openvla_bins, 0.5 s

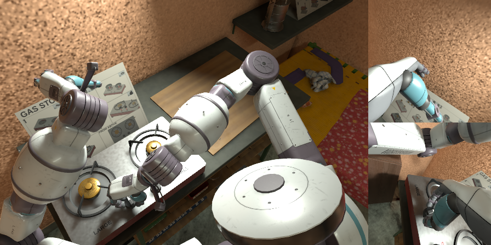R -179 261 912, -3 59 81, -100 -3 -1, 31, tips 22 30 153, 30 80 155, 6 82 154. L -332 -127 830, 2 -28 96, 98 18 3, 119, tips 21 13 152, 30 -130 154, 6 -130 154. Camera 1013, 2 -59 -81

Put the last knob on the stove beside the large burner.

130 130 129 133 130 133 35 128 128 128 128 128 128 128 128 128 128 128 128 128 128 128 255 128 128 128 128 128 128 128 128 128
